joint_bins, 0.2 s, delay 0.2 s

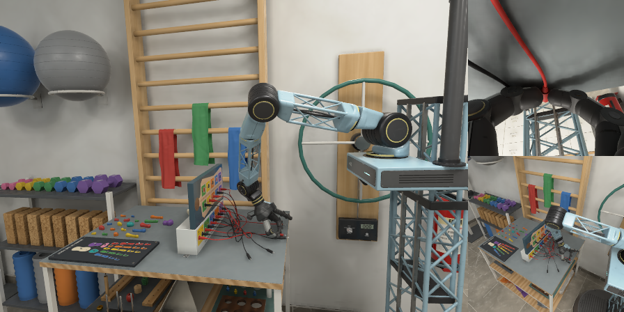R joints -13 72 -35 108 -137 -51 -118, 475 -140 808, -52 8 -85, -35 -93 13, 5, tips 0 -16 158, 30 127 155, 0 12 161, -30 125 157. Torso joints 665. Camera 542 1211 1394, 10 -98 -15, -99 -10 -4

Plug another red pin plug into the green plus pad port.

127 126 127 129 127 127 128 0 128 128 128 128 127 129 128 128 128 128 124 130 128
